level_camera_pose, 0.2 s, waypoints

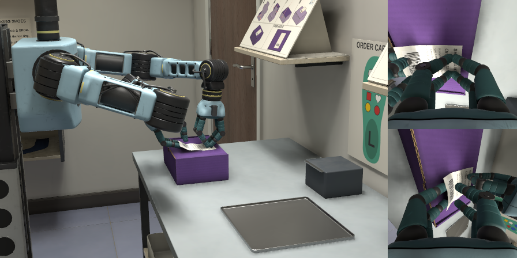R -53 416 1545, 65 75 13, 73 -66 16, 12, tips 18 -16 131, 19 12 131, -19 11 130, -19 -16 131. L 31 432 1563, -10 99 -2, 97 10 21, 0, tips 19 5 129, 19 -5 130, -19 -6 131, -19 4 129. Base. Camera 1326, -1 24 97, 100 3 0
R487604636565575513573434516012t500500500i500500500m500500500r500500500 L508608641490599498597510521000t500500500i500500500m500500500r500500500 B500500500

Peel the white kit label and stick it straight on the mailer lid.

R487605637554583511582445517012 L508610641490599498597511521000t500493497i500515492m500515492r500488494
